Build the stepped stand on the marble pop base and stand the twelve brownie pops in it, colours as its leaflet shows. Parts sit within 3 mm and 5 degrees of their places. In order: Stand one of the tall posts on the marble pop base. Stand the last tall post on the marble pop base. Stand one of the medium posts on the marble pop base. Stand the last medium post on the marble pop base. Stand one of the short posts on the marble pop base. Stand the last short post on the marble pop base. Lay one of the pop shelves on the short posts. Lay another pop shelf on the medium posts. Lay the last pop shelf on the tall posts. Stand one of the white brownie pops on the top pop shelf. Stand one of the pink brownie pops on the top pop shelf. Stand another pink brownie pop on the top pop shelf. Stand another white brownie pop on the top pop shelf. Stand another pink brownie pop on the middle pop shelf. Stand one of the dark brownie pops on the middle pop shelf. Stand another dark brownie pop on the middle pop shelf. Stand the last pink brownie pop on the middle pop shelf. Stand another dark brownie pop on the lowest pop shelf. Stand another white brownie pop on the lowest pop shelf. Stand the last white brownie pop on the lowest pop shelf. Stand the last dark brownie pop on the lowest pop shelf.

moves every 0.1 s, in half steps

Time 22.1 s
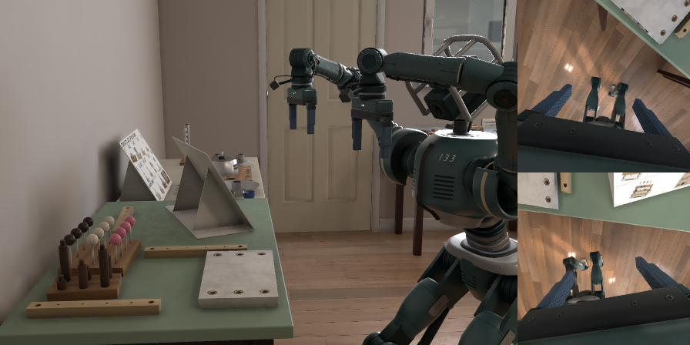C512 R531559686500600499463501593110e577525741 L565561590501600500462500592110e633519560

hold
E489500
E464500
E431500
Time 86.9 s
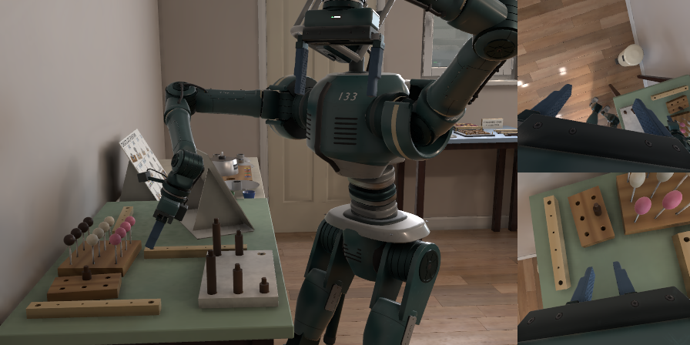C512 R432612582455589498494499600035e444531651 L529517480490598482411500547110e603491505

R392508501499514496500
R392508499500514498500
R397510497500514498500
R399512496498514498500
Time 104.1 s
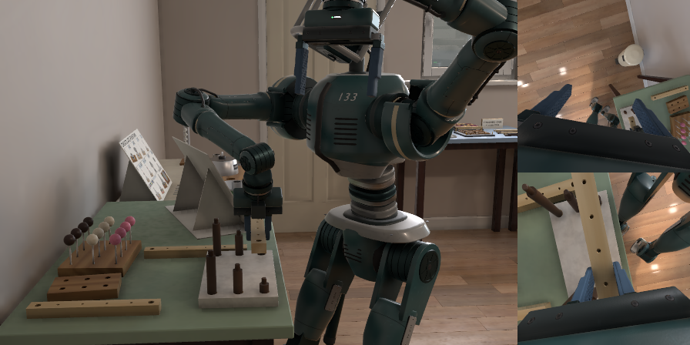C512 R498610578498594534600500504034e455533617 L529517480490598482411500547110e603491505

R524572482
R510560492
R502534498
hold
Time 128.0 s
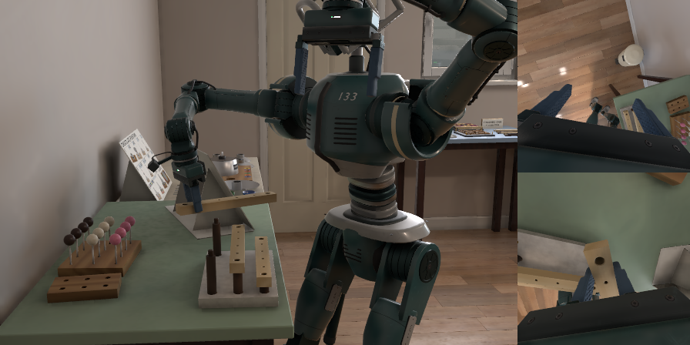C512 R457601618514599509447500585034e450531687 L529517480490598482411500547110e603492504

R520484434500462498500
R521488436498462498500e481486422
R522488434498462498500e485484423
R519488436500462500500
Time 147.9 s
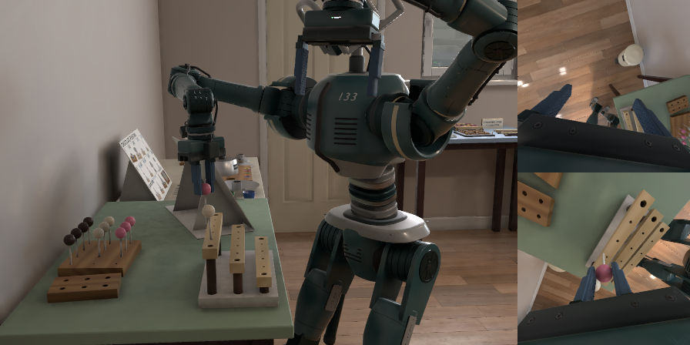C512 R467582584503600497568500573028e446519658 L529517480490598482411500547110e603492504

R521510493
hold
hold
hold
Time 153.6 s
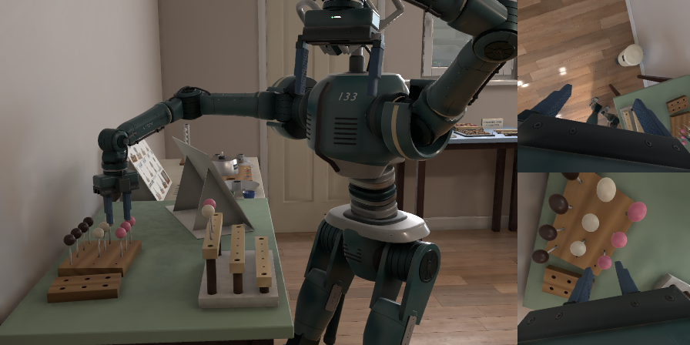C512 R404608618500600500573500568041e446535678 L529517480490598482411500547110e603492504

R500500500
R500504500
R500522500
R502542500
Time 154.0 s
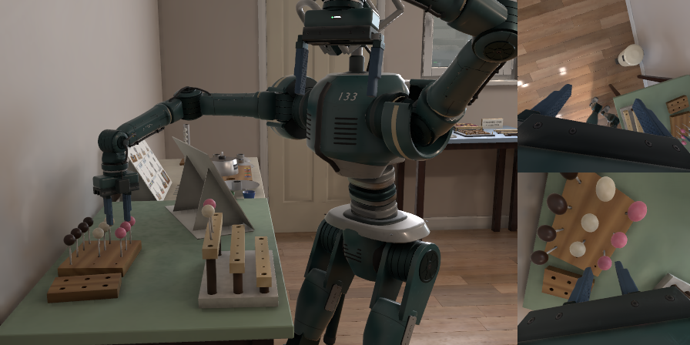C512 R404609618500600500574500568041e446536678 L529517480490598482411500547110e603492504

R502550500
R500546500
R500528500
hold
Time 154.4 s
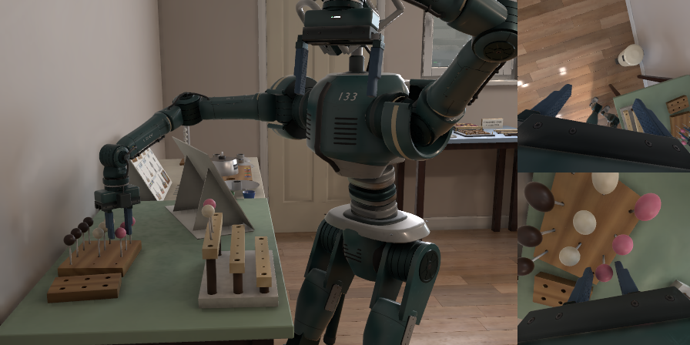C512 R404619618500600500574500568041e446540676 L529517480490598482412500547110e603492504

hold
R500500502502500500486
hold
hold
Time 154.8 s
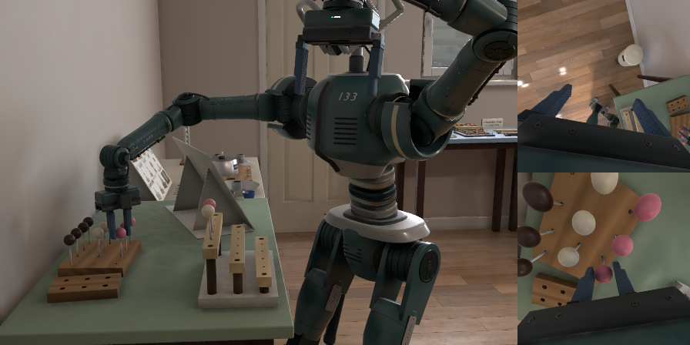C512 R404619618500600501573500568029e446540676 L529517480490598482412500547110e603492504

hold
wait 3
R500498498
R500494498
R500486500e500488502
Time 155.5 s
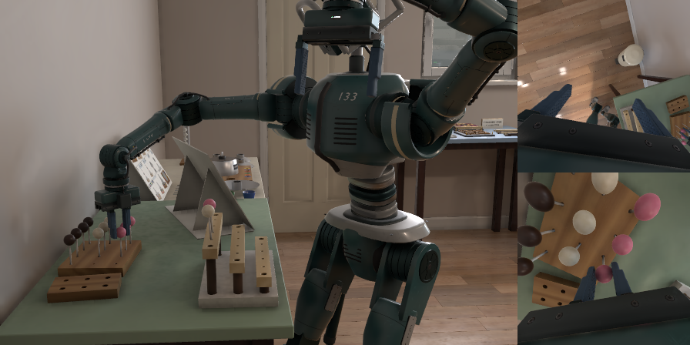C512 R404618618500600501573499568028e446540676 L529517480490598482411500547110e603492504

R498476500
R500466500
R504458499
R521454493498500500500
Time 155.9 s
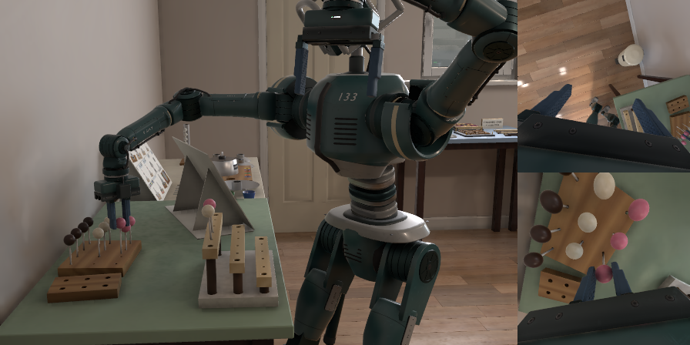C512 R405611618500600500574500568028e446536677 L529517480490598482411500547110e603492504

R543452484498498500500
R566450475
R579452473500496498500
R587454470498496498500
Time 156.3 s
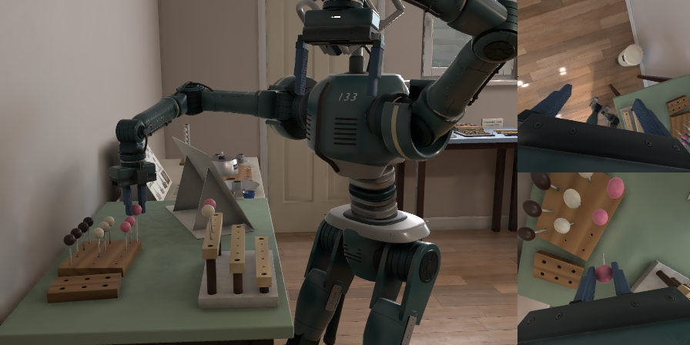C512 R419601613500600500572500569028e448532682 L529517480490598482411500547110e602492504

R589458468498496498500e505478509
R591458469
R589458468498498498500
R592458467498496498500
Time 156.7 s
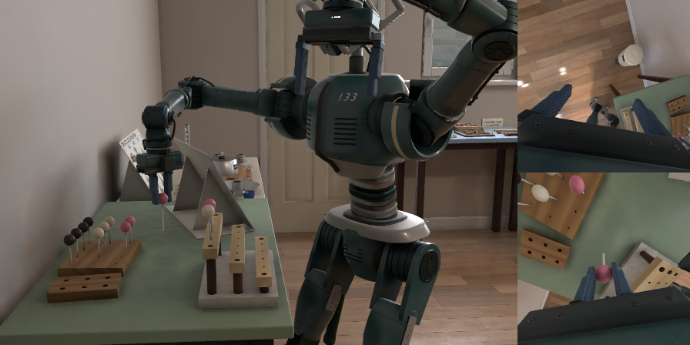C512 R438592607501600498571500571028e448528683 L529517480490598482411500547110e602492505

R592460467499496496500
R594460467499496496500
R593462469498496498500
R589466468498496498500e495472465
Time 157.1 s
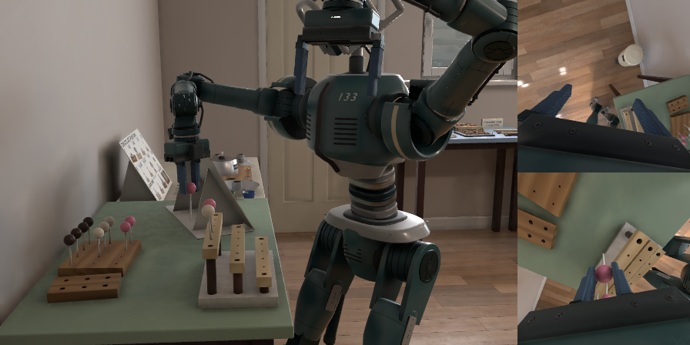C512 R457584601502600498569500573028e447525678 L529517480490598482411500547110e602492505

R585474470
R566490475498498498500
R543508484
R521510495
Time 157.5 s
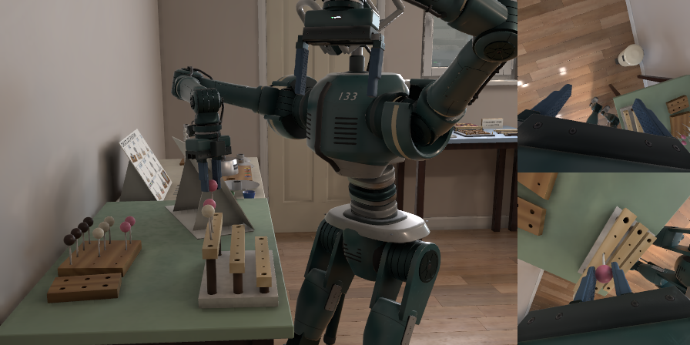C512 R470583597503600497568500574028e446521671 L529517480490598482412500547110e603492504

R506504499
hold
hold
R501508496500500500496
R501514494500500500509
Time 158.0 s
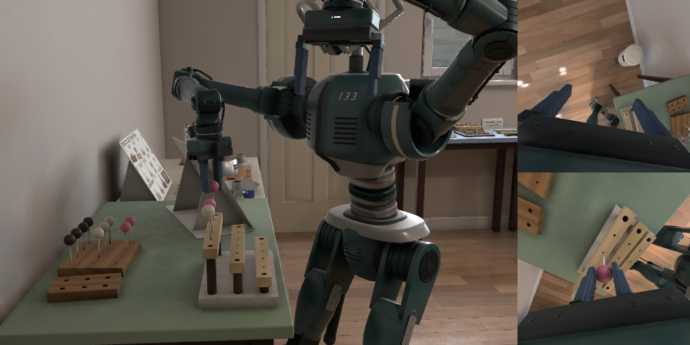C512 R470584597503600497568500574028e446522670 L529517480490598482411500547110e603492504

R500516498
R498516502
R498514502500500500509
R500512500
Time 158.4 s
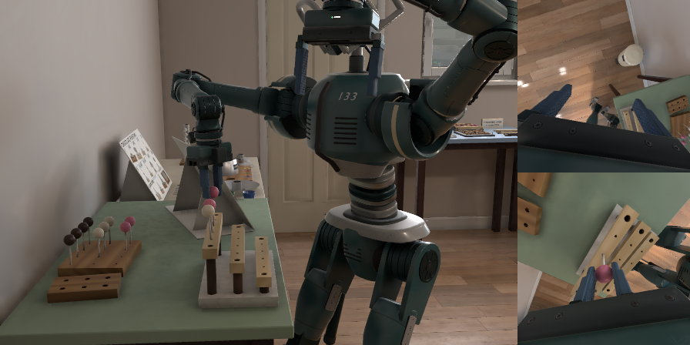C512 R470587596503600497568500574029e446523670 L529517480490598482412500547110e603492504

R500508500500500500509
hold
R500500500
hold
hold
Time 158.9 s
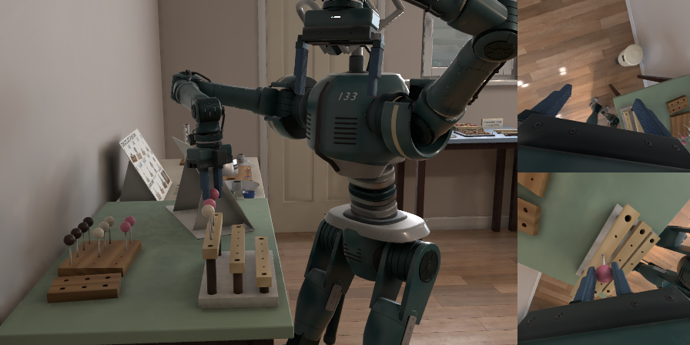C512 R470588596503600497568500574029e446524670 L529517480490598482412500547110e603492504

R502504500
R502510502
R502514502
R502514502500500500509
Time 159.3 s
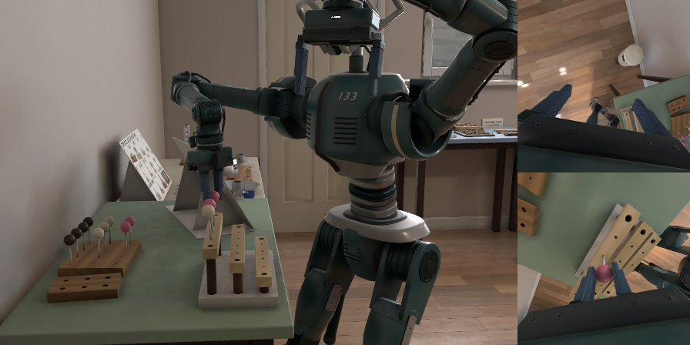C512 R470590597503600497568500574029e446524670 L529517480490598482412500547110e603492504

R502514502
R500512500
R500508500500500500509
R500506500500500500509
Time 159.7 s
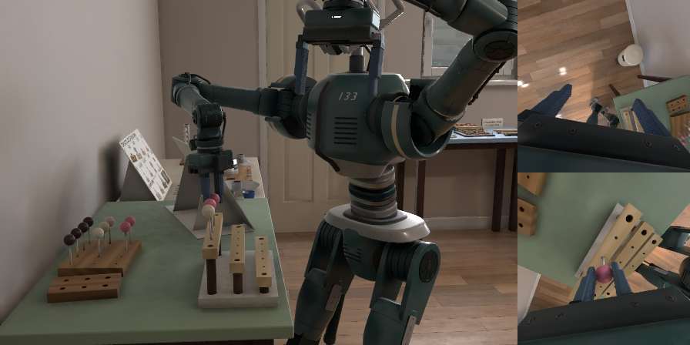C512 R470592597503600497568500574029e445525669 L529517480490598482412500547110e603491504

R500504500500500500509
R500504500500500500511
hold
R500500500
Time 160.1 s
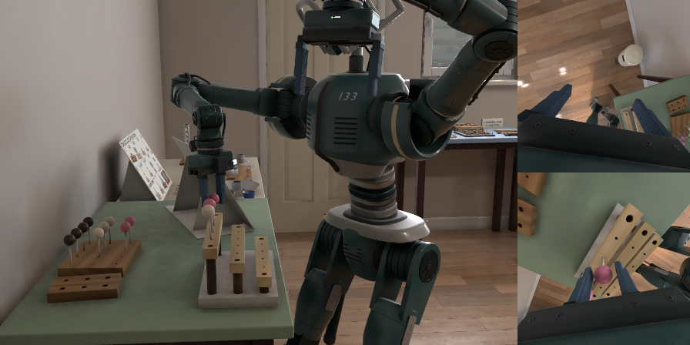C512 R470592597503600497568500574040e445526669 L529517480490598482411500547110e603492504

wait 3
R500498500
R500492500
R500480500
R498456502e505478509
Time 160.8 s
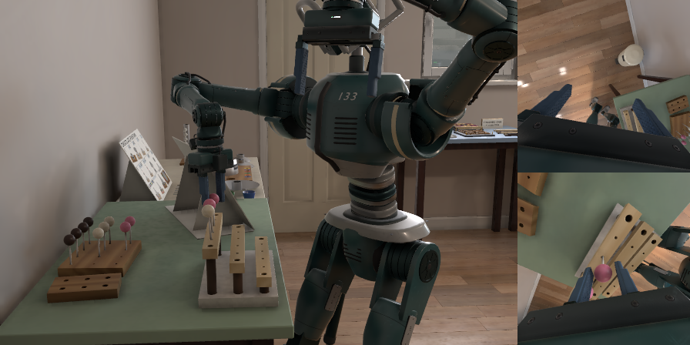C512 R470591597503600497568500574040e446525670 L529517480490598482411500547110e603492504

R493432503e508466511
R481416505
R466412509
R441430516502502500500
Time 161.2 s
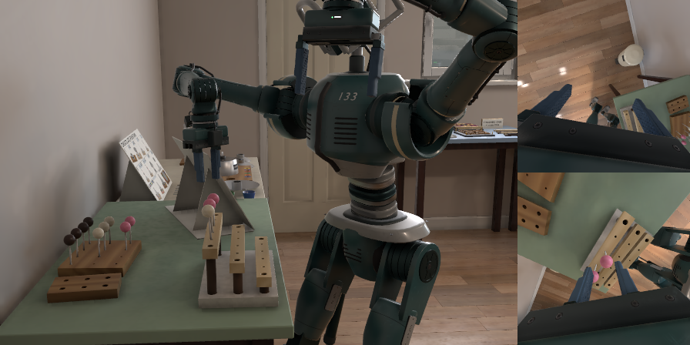C512 R466574598503600497568500574040e448519673 L529517480490598482411500547110e603492504

R418454523
R405490527502504500500
R401516528
R401536528502504502500e501520518
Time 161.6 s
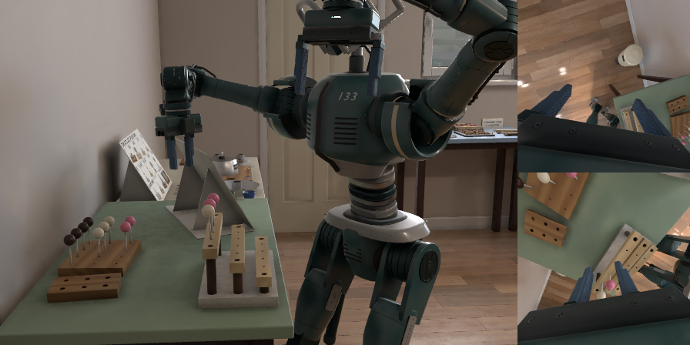C512 R448570602503600497569500572040e449520679 L529517480490598482412500547110e603492504

R403546527e500518512
R405550527502502502500e499518508
R407550527502502502500
R407552527502504502500
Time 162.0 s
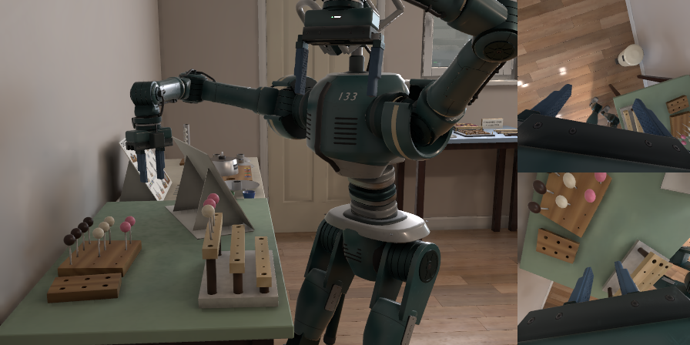C512 R428579608502600498570500571040e448524681 L529517480490598482412500547110e603492504

R407552527502504502500
R407552525
R410552523502502502500
R414554524502502502500
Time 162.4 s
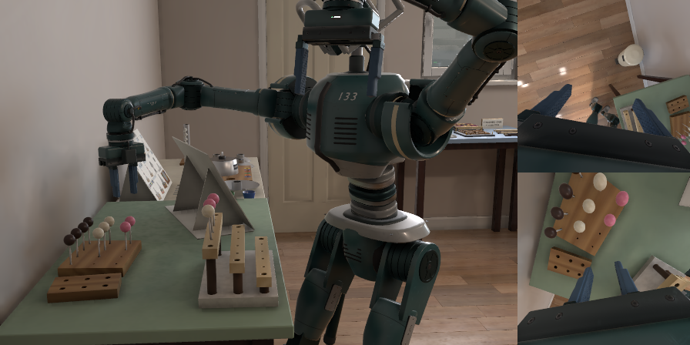C512 R409590613502600499572499570040e447529678 L529517480490598482412500547110e603492504

R418556523501502504500
R424560519501502504500
R433562517502502502500
R454558512
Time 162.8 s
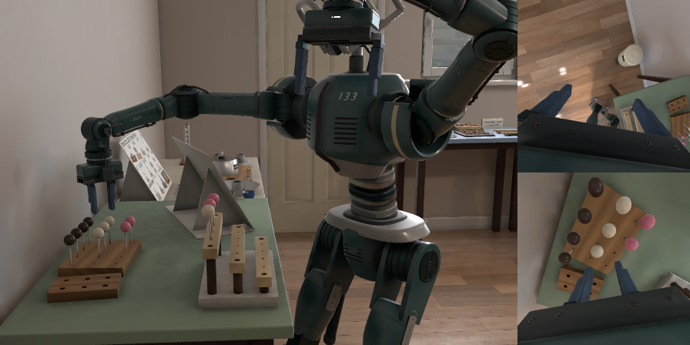C512 R394601617501600500573499569040e445535670 L529517480490598482412500547110e603492504

R475550505500502502500
R490530501
hold
hold
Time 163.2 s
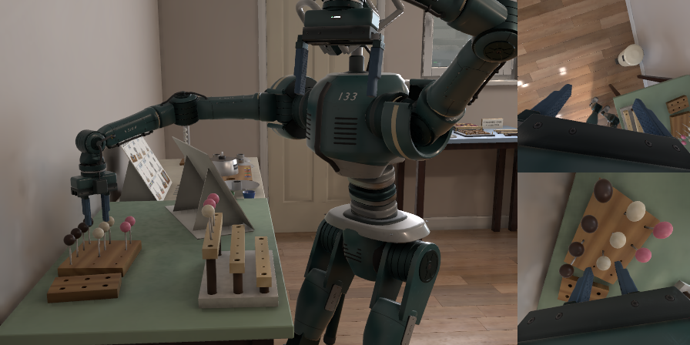C512 R389609618500600500573500568040e444538667 L529517480490598482411500547110e603492504

hold
R500520500
R498540500
R498552500
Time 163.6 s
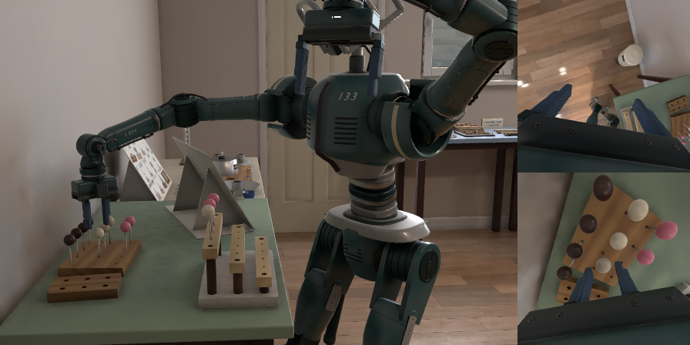C512 R389613618500600500574500568040e444540666 L529517480490598482411500547110e603492504

R500544500
R502526500
R500508500
hold
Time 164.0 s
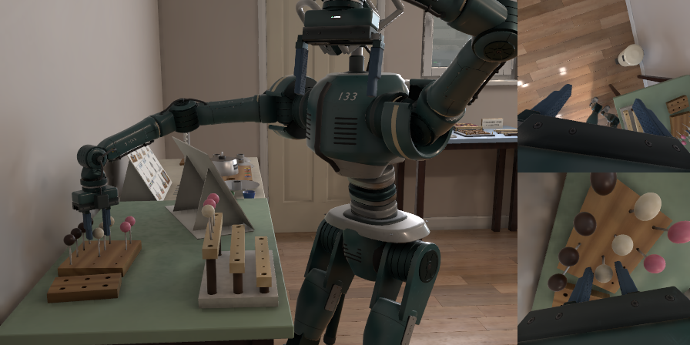C512 R389619618500600500573500568040e444543665 L529517480490598482412500547110e603492504

R500500500500500500487
R500502500
hold
hold
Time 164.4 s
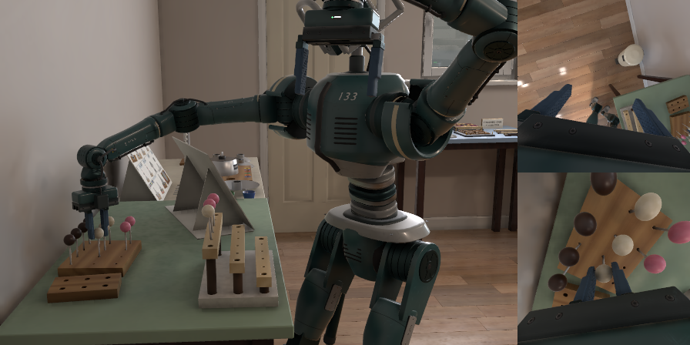C512 R389619618500600500573500568028e444543665 L529517480490598482412500547110e603492504

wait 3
R500500500
R500496500
R500486500
R500476500
R500464498
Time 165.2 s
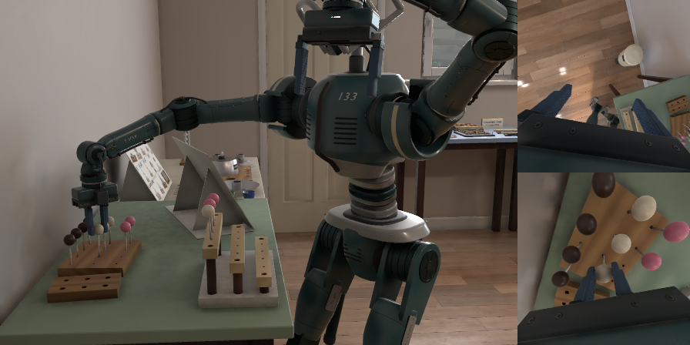C512 R389616618500600500574500568028e444542666 L529517480490598482411500547110e603492504

R504458499e501472510
R527452496
R555448494498498498500
R582450490
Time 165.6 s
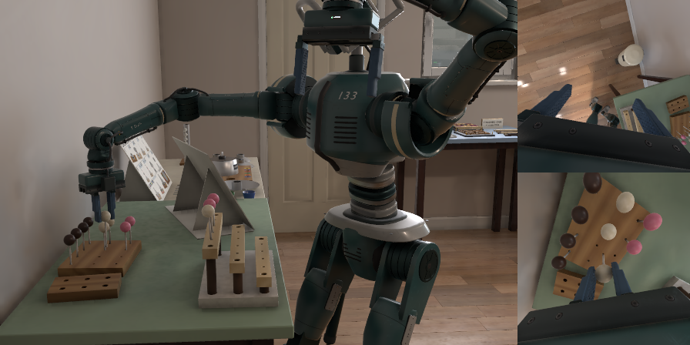C512 R395607617500600500573500568028e445536672 L529517480490598482412500547110e603491504

R599452488498496498500
R609454487
R609456487498496498500
R609458487
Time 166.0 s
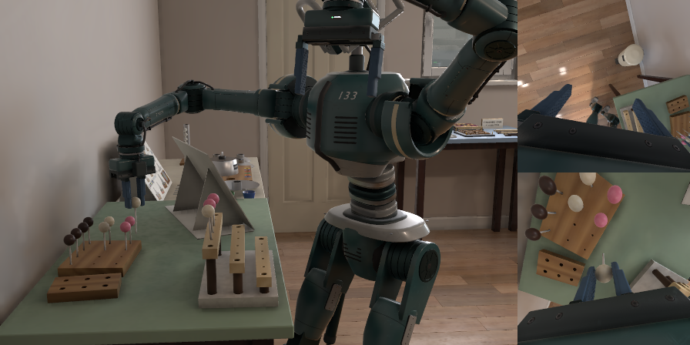C512 R419596615501600499571500570028e448531683 L529517480490598482411500547110e603491504

R611458488498496498500
R611458486
R611460486498498498500e508482513
R613460486499496496500e505480505
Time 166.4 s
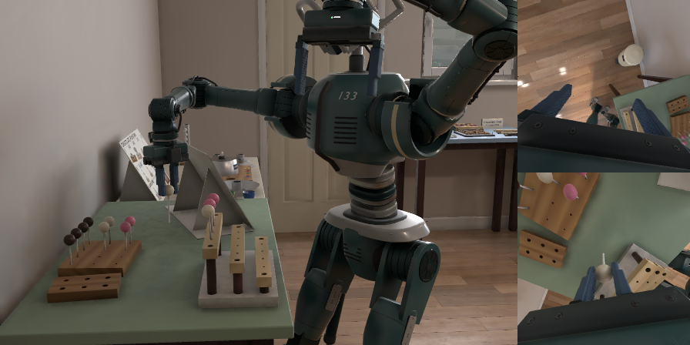C512 R442588613501600498570501572028e451529689 L529517480490598482411500547110e603491504

R611462488e502482498
R607466487499496496500e499482490
R605474487
R582490490
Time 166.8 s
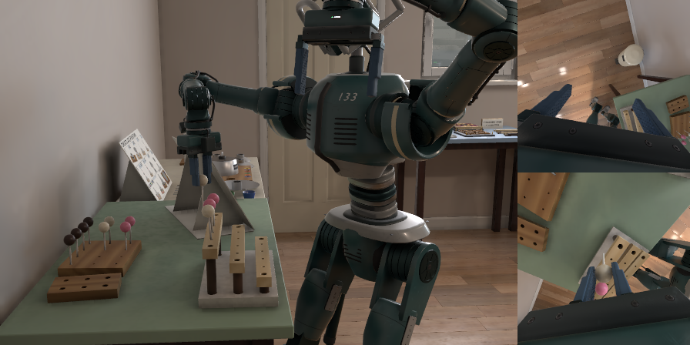C512 R464582611503600497568500573028e451525688 L529517480490598482411500547110e602492504

R558506492500498498500
R531510494
hold
hold
hold
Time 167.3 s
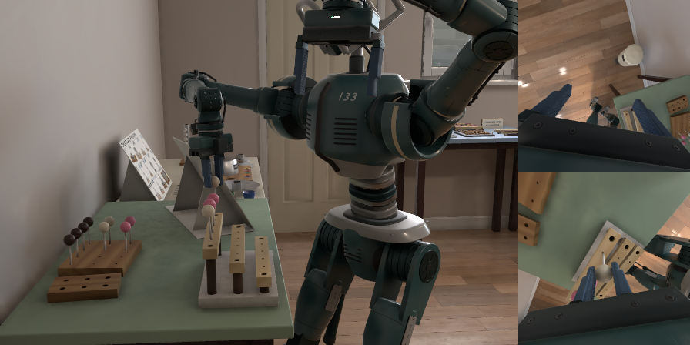C512 R470583610504600498568499574028e450524685 L529517480490598482412500547110e602492504

R501506496500500500496
R501512494500500500509
R501516496
R498518500
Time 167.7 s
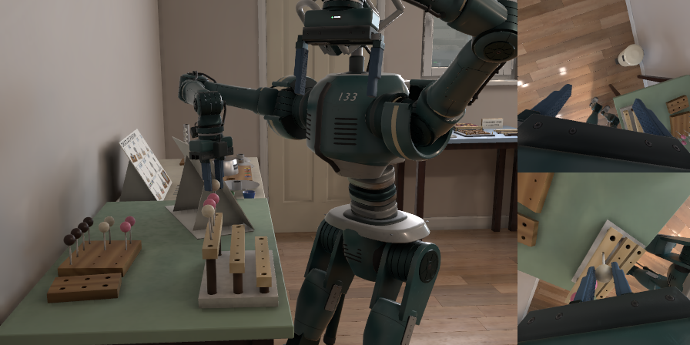C512 R470586609504600498568499574028e449525684 L529517480490598482412500547110e603492504

R498516502
R500512502500500500509
R500506500
hold
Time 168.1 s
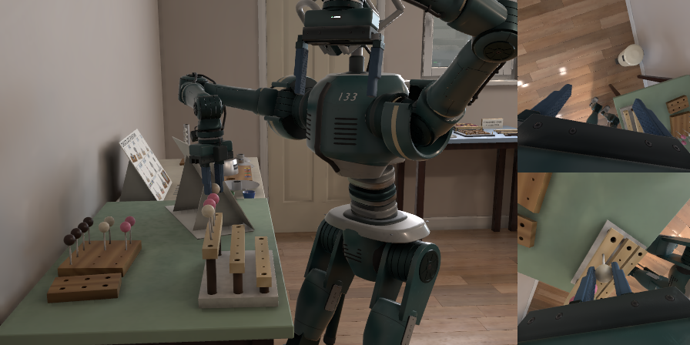C512 R470588610504600498568499574029e449526684 L529517480490598482411500547110e603492504

R500502500500500500509
hold
hold
R502504502
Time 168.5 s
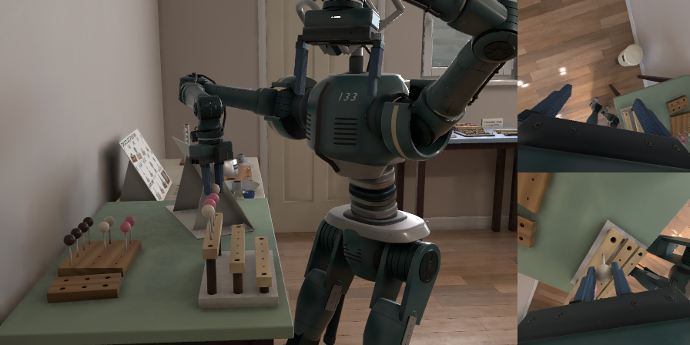C512 R470588610504600498568499574029e449526684 L529517480490598482411500547110e603492504

R502510502498500500500
R502514502
R502514502498500500509
R500514500
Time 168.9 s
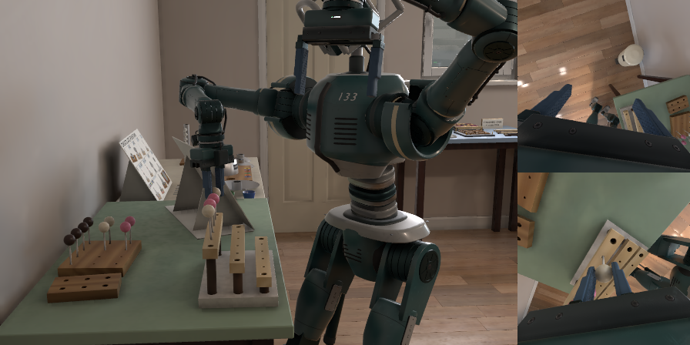C512 R470591610504600496568500574029e449528685 L529517480490598482411500547110e603492504

R500512500
R500508500500500500509
hold
R500504500500500500509
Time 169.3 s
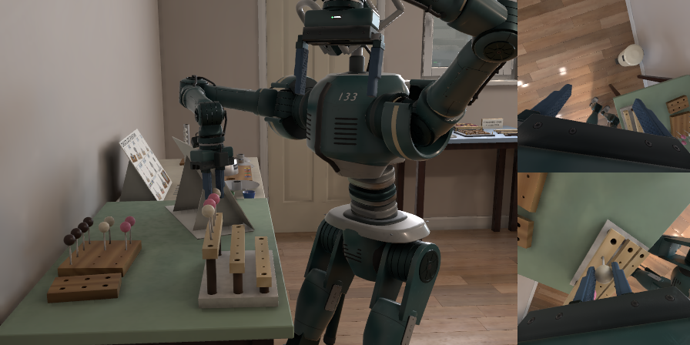C512 R470592610504600496567501574029e449528685 L529517480490598482412500547110e603492504

R500504500500500500511
hold
hold
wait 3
R500498500
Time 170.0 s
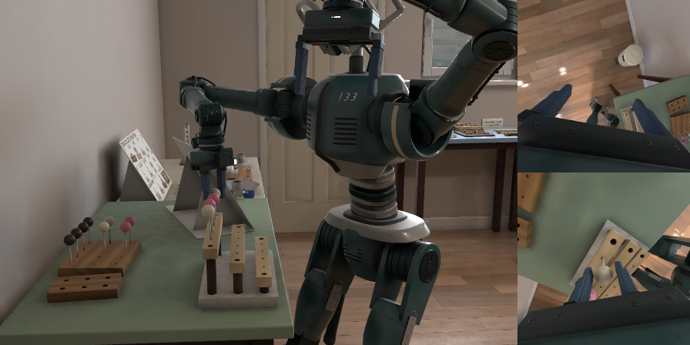C512 R470592610504600496567501574040e449528685 L529517480490598482411500547110e603492504

R500492500
R500480500
R498452502
R493426503
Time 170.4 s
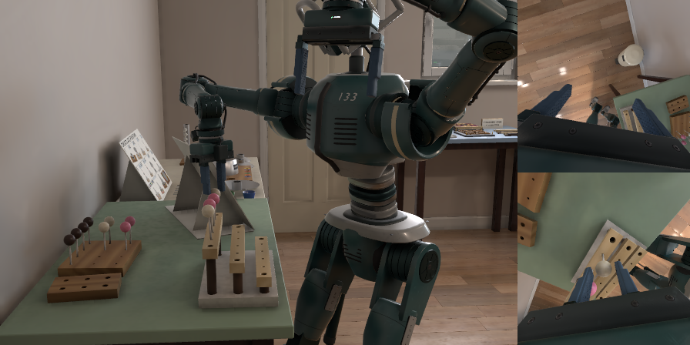C512 R470585610503600496567501574040e450527686 L529517480490598482411500547110e603492504

R479408505e511468510
R464408513502502500500e514468518
R436438523
R411480530502504500500
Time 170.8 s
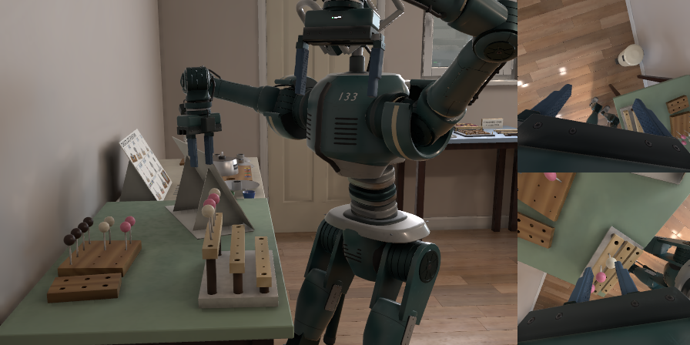C512 R460570613503600496568501573040e452522690 L529517480490598482411500547110e603492504

R400522534
R402550534504504503500
R406566533
R406570533504504503500
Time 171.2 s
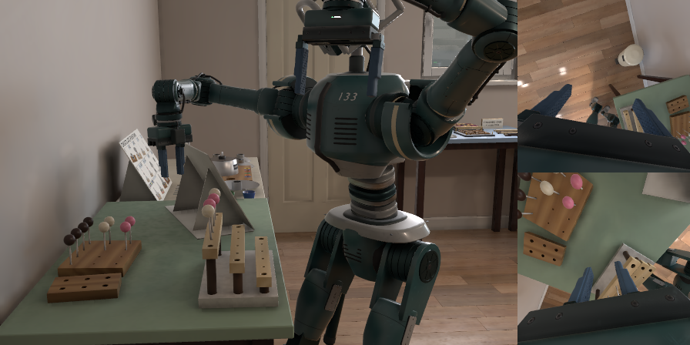C512 R440579620503600498570500571040e454527695 L529517480490598482412500547110e603492504

R408570533
R408570533502504502500e500512502
R409570531501504504500
R411566530501504504500
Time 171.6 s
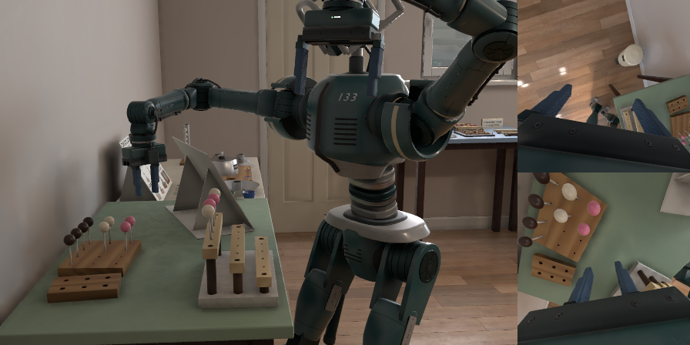C512 R421593626502600499572500569040e453531695 L529517480490598482411500547110e602492505

R413570530
R419568527502502502500
R436560521
R458548514501502504500
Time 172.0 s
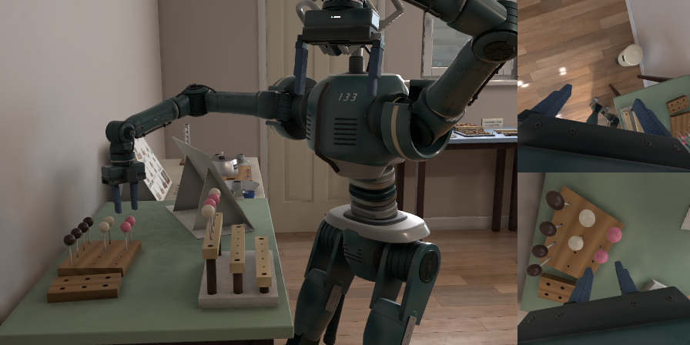C512 R405606631501600499573499568040e451534690 L528517480490598482412500547110e602492505

R479530507
hold
hold
hold
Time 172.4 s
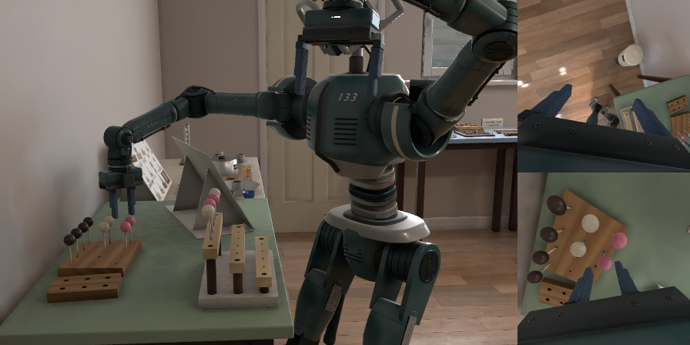C512 R404609632500600500574500568040e450536689 L529517480490598482411500547110e602492505

R502522498
R504542499
R502552500
R500546502
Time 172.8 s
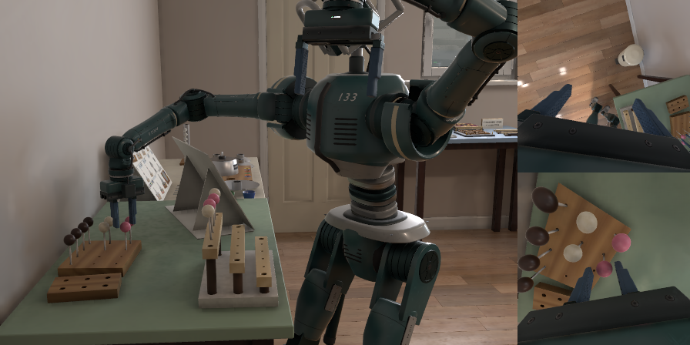C512 R404617631500600500574500568040e450538688 L529517480490598482411500547110e602492505

R500530500
hold
hold
R502500500500500500487
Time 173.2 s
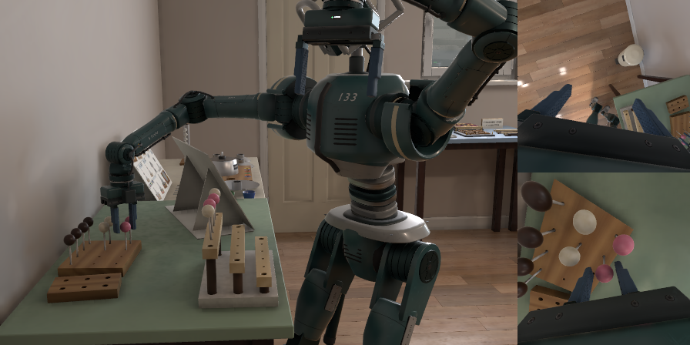C512 R404619631500600500574500568039e449539687 L529517480490598482411500547110e602492505

hold
hold
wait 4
R500498500
R500494500
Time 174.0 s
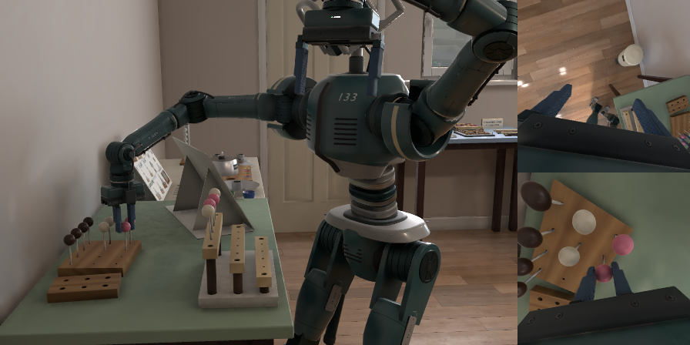C512 R405619631500600500574500568028e450539687 L529517480490598482411500547110e602492505

R500486500
R500478500
R498466500
R503458496
